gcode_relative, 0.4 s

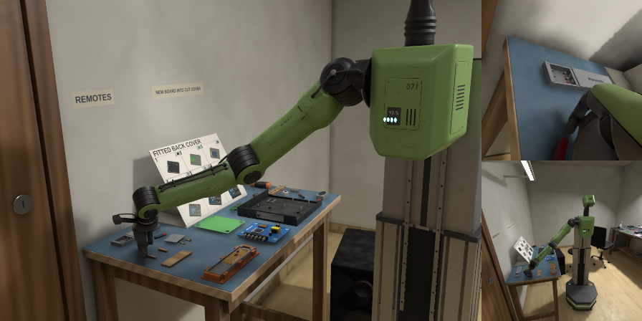R 401 -643 5, 0 -1 -100, -45 -89 1, 22, tips 17 22 107, 17 73 108, 6 44 74, -10 40 66. Base. Camera 1012 341 534, -71 -67 -22, -68 74 -3

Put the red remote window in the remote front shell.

G91 G1 X-0.5 Y-0.2 Z-3.7 A0.3 B-0.1 C0.0 S17.3
M100 (thumb) 0.1 5.1 0.0
M100 (index) 0.0 -4.1 -0.1
